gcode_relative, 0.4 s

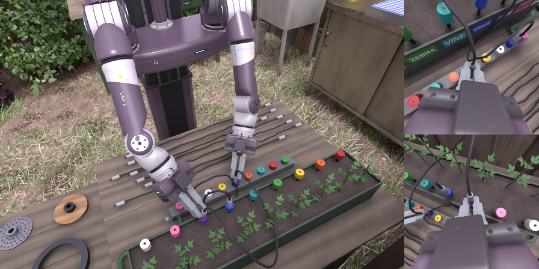R 629 -164 144, 59 33 -74, 50 -87 1, 11. L 535 4 68, 51 -45 -73, -65 -76 1, 11. Base. Camera 920 -247 706, -66 25 -70, 42 91 -6

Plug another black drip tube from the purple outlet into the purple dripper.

T1 G91 G1 X-0.3 Y0.4 Z2.0 A0.0 B0.0 C0.0 S0.0
T2 G91 G1 X0.0 Y0.0 Z0.0 A0.0 B0.0 C0.0 S0.0
